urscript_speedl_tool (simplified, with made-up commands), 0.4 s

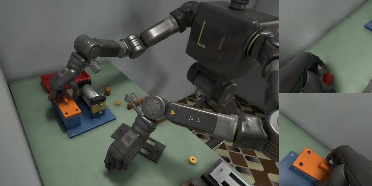R -219 459 506, 0 100 0, -78 0 -62, 34, tips 15 13 124, 15 80 125, 6 44 69, -10 40 61, -21 40 55. L 9 521 316, 0 100 0, 75 0 66, 38, tips 15 -10 125, 15 -83 125, 6 -43 74, -10 -40 66, -21 -39 60. Base. Camera 544, 9 60 80, 99 -14 0

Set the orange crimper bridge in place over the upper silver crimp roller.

right: speedl(in_tool([0.000, -0.104, -0.119, 0.00, 0.00, 0.00]), a=5)
right: rq_move(205)
right: set_thumb([0.000, 0.000, 0.000])
right: set_index([0.000, 0.000, 0.000])
right: set_middle([0.000, 0.000, -0.008])
right: set_ring([0.000, 0.000, -0.007])
right: set_little([-0.001, 0.000, -0.005])
left: speedl(in_tool([0.000, 0.000, 0.000, 0.00, 0.00, 0.00]), a=5)
left: rq_move(153)
left: set_thumb([0.000, 0.000, 0.000])
left: set_index([0.000, 0.000, 0.000])
left: set_middle([0.000, 0.000, 0.000])
left: set_ring([0.000, 0.000, 0.000])
left: set_little([0.000, 0.000, 0.000])
set_base([0.000, 0.000, 0.000])
